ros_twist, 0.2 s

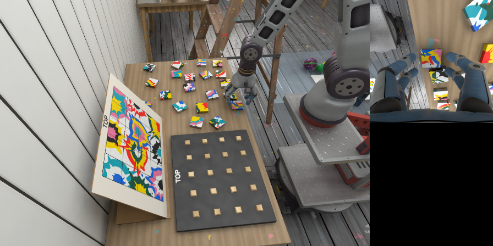R 605 -110 50, 1 1 -100, 100 -7 1, 60, tips 19 -38 147, 18 38 147, -18 38 147, -18 -38 147. Camera 896 555 746, -5 -62 -78, -100 9 -1

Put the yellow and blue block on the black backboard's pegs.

twist: {linear: {x: 0.001, y: 0.000, z: -0.086}, angular: {x: 0.00, y: 0.00, z: 0.00}}
gripper: {position: 0.060}
thumb: {thumb_x: 0.000, thumb_y: 0.000, thumb_z: 0.000}
index: {index_x: 0.000, index_y: 0.000, index_z: 0.000}
middle: {middle_x: 0.000, middle_y: 0.000, middle_z: 0.000}
ring: {ring_x: 0.000, ring_y: 0.000, ring_z: 0.000}
